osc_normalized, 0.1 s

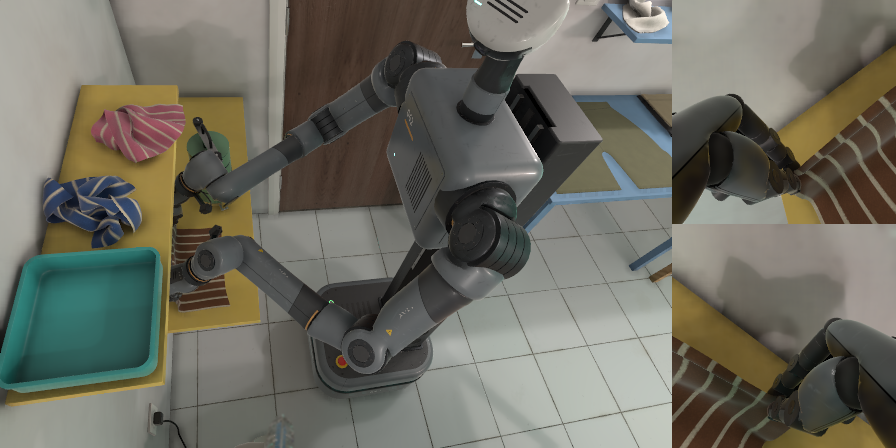R 657 -151 83, 8 1 -100, 100 1 8, 0, tips 16 37 124, 24 50 125, 6 49 125, -14 43 57. L 634 54 87, 7 -1 -100, -100 0 -7, 0, tips 17 -39 125, 24 -53 126, 6 -47 125, -14 -43 56. Base. Camera 456 503 1026, -21 -53 -82, -97 18 14

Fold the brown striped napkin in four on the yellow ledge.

[-0.030, -0.001, -0.016, 0.000, 0.000, 0.000, 1.00, 0.000, 0.000, 0.000, 0.000, 0.000, 0.000, 0.000, 0.000, 0.000, 0.000, 0.000, 0.000, -0.023, -0.006, -0.018, 0.000, 0.000, 0.000, 1.00, 0.000, 0.000, 0.000, 0.000, 0.000, 0.000, 0.000, 0.000, 0.000, 0.000, 0.000, 0.000, 0.000, 0.000, 0.000]
